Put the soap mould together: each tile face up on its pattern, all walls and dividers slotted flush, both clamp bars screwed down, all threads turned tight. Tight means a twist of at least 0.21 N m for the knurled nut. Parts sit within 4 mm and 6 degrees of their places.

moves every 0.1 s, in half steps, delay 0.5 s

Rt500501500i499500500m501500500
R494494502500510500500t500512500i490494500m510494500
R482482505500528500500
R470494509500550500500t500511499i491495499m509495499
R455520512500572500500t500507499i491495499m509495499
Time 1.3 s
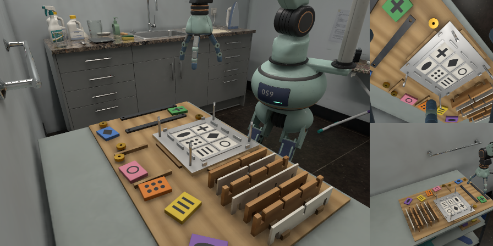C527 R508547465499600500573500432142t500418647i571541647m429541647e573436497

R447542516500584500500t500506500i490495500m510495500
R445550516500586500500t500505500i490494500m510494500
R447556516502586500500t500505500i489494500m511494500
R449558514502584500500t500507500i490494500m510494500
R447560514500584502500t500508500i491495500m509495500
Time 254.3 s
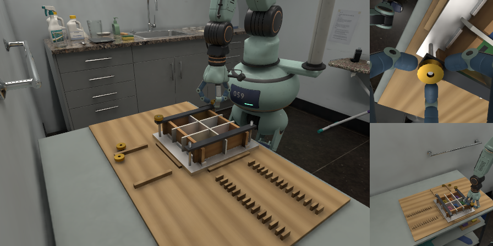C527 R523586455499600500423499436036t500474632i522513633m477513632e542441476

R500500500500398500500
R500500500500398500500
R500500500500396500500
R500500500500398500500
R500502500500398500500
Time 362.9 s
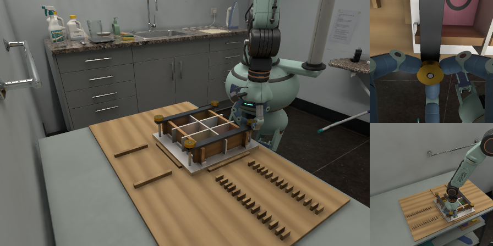C527 R548588415499600500494500600023t500479632i516510631m484511632e556449456

R500500500502396500500i502501500m497501500
R500500500500396500500i502501501m497501500
R500500500500398500500t500500501
R500500500500398500500i502500501
R500500500500400500500
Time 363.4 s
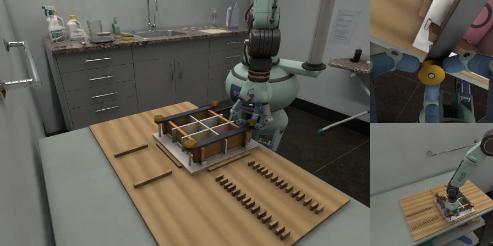C527 R548588415499600499443500582031t500475632i520512632m481512632e556449456

R500500500502398500500
R500500500502394500500
R500500498500396500500
R500500500500398500500
R500500500502398500500
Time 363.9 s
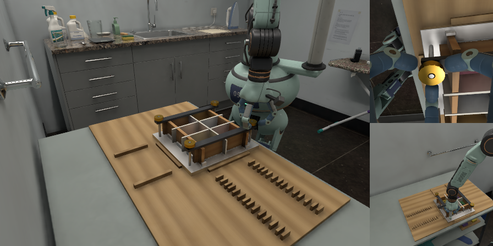C527 R548588415499600499400499498036t500474632i522513632m478514632e556449456

R500500500502398500500
R500500500500398500500
R500500500500398500500
R500500500500398500500
R502500500502398500500
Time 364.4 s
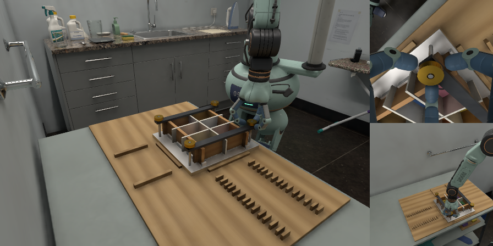C527 R548588415499600499446499416037t500474633i523513633m478514632e556449456

R502500500502398500500
R500500500500398500500
R500500500500398500500
R500500500500398500500
R500500500500396500500
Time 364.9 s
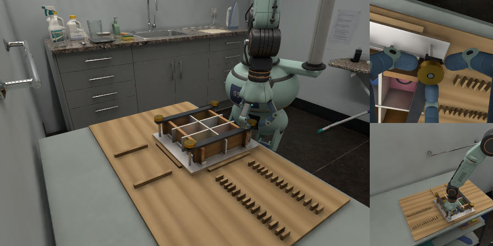C527 R548588415499600499539499408037t500474633i523513633m478514632e556449456

R500500500502398500500
R500500500502398500500
R500500500500398500500
R500500502500396500500
R500500502500396500500
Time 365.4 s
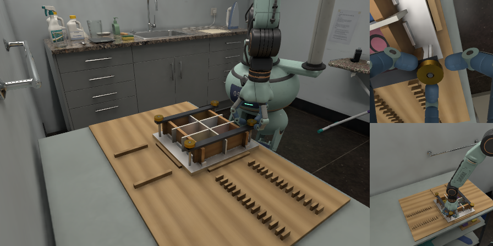C527 R548588415499600499598500481037t500474633i523513633m478514632e556449456

R500500500500404500500
R500500498500442500500
R500500500500478500500
R500500500
hold
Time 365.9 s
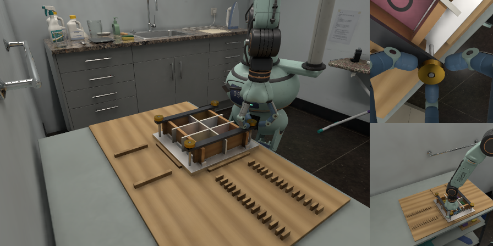C527 R548588415499600500571501571037t500474633i523513633m478514632e556449456

Rt500506500i496498500m504497500
R500500500500502500500
R500500500500506500500i496498500
R500500500500510500500t500500499i496498500m504497500
R500500500500514500500t500498500i499500500
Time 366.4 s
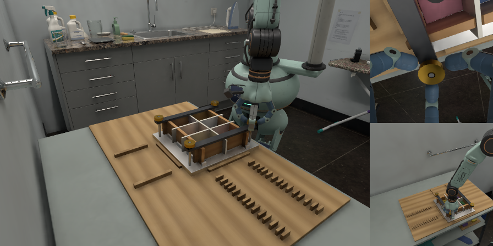C527 R548588415499600500531501595037t500474633i523513633m478514632e556449456

R500500500500524500500m504498501
R500500500500538500500t500501499i497499498m501499499
R500500500500566500500t500504498i493496496m505497497
R500500500500592500500t500507496i489494493m509494493
R500500498498604500500t500508496i488493493m511493492
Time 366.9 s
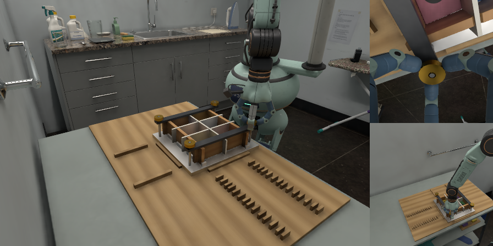C527 R548588415499600500537501593027t500478633i519511633m482510632e556449456

R500500498498606500500i490494494
R498500500500606500500m509493493
R498500500500608500500
R500500500500610500500
R500498502500608500500
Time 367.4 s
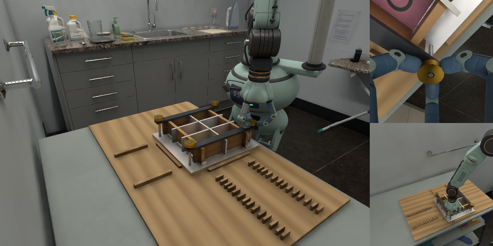C527 R548588415500600500583501556023t500479632i517510631m485510632e556449456

R500500502500608500500
R500500502500606500500
R500498502500606500500
R500500502498608500500
R502500502498606500500
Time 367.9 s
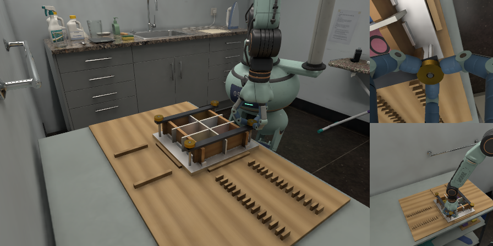C527 R548588415499600499591501460023t500479632i516510631m485510632e556449456

R502500502500606500500
R502500502500608500500
R502500502498606500500
R502500502498606500500
R504500502500608500500
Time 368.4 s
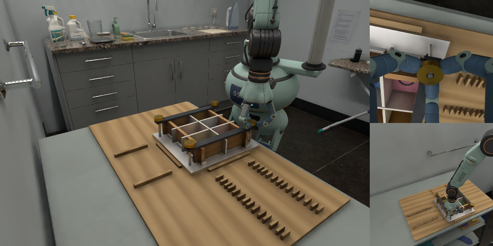C527 R548588415499600499514499401023t500479632i516510631m485510632e556449456

R504500502500608500500
R504500500500606500500
R504500500498606500500
R504500500498606500500
R504500500500608500500m509491493
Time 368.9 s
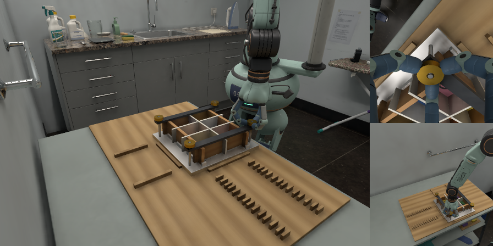C527 R548588415499600499423499436023t500480631i516510631m484510632e556449456

R502500498500606500500
R502500498500606502500
R502500498500606502500
R502500498500608500500
R502500498500600500500
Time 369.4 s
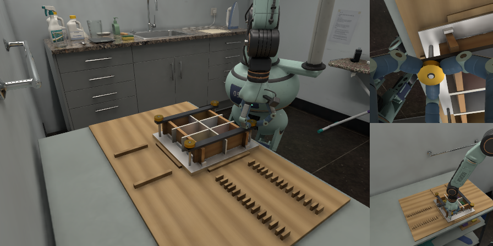C527 R548588415500600499405500531023t500480631i516510631m485511632e555449456

R500500496500564500500t500507496i488497494m507489494
hold
R500500498500504500500
Ri486499493m507490494
R500500500
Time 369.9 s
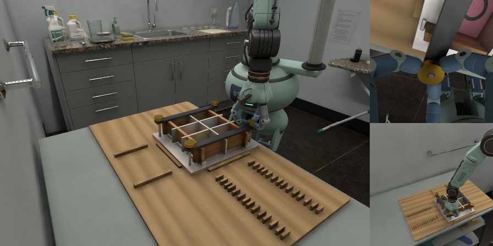C527 R548588415500600500474500597023t500479632i518508632m486512631e556449456

Rt500505497i490498495m506493495
R500500500500498500500t500502499i496500499m503498499
R500500500500490500500t500499500i501500500m500501500
R500500500500458500500t500497500i503501500m498502500
R498500500500426500500t500495501i504502500m496503500
R498500500500410500500t500494500i503504500m494503500
R500500500500408500500t500497500i502505500m494503500
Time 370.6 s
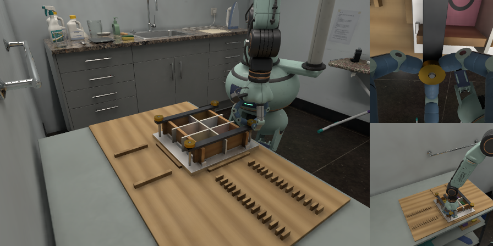C527 R548588415499600500492500600023t500480631i519507632m484510632e556449456

R500500500500410500500t500499500i500503500m496501500
R500500500500408500500i500502500m499500500
R500500500500408500500
R500500500502408500500
R500500500502408500500
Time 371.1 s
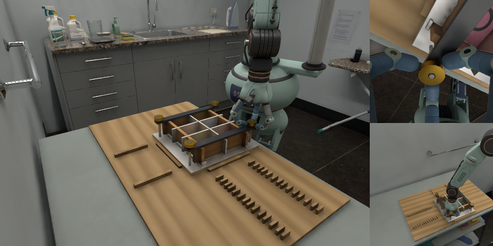C527 R548588415499600499440500580035t500474632i523510632m479513632e556449456

R500500500500406500500
R500500500500410500500
R500500500500416500500
R500500498500446500500
hold
